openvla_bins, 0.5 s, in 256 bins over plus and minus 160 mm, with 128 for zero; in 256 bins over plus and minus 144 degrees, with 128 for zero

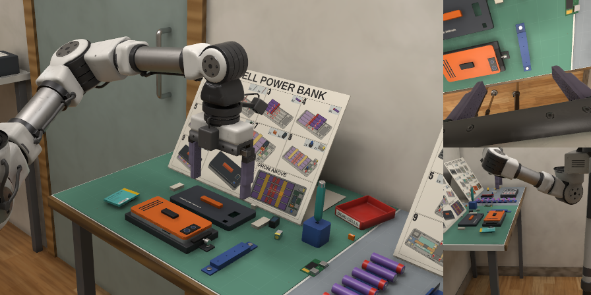R -4 62 1039, -3 92 38, 76 27 -59, 110. Base. Camera 1466, 3 -92 -38

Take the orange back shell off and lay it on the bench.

79 139 186 130 85 110 120 128 128 128
